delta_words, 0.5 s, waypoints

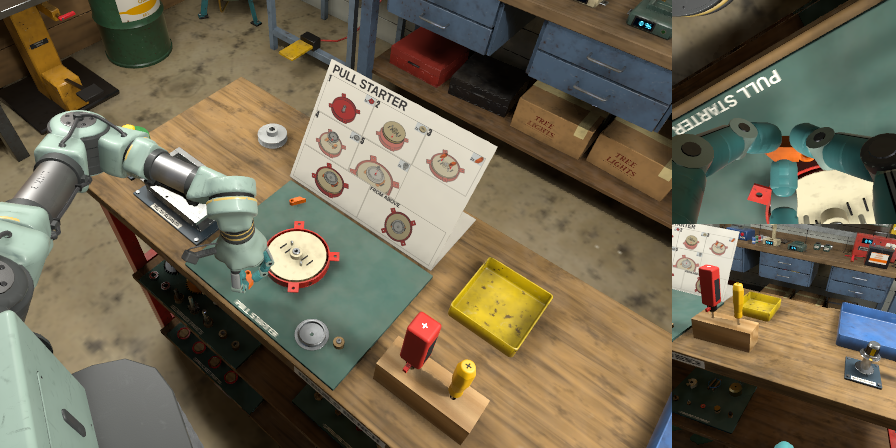R 141 638 -132, 42 12 90, 82 38 -43, 142, tips 0 -82 147, 71 41 147, -71 41 147. L -149 874 552, 0 100 0, -77 0 64, 12, tips 0 13 145, 11 -5 144, -15 -9 146. Base. Camera 950, 2 78 62, 100 -3 0

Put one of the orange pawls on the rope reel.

R right 0 L right 21 up 7 away 43 cw 36 close 12t500497499i496498499m508506495 B500500500
